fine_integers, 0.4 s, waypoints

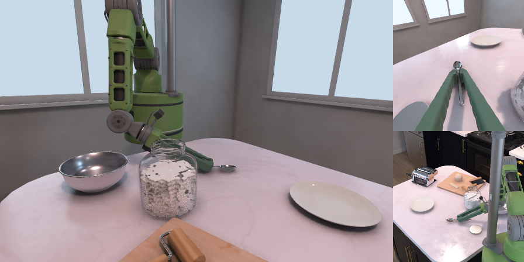R 168 590 26, -69 56 -46, 63 78 0, 6. Camera 643 1084 324, -63 -73 -26, -76 65 2
16849,59042,2565,-6896,-19532,-4217,565

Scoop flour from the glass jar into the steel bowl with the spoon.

16926,59160,4763,-6895,-19531,-4216,23
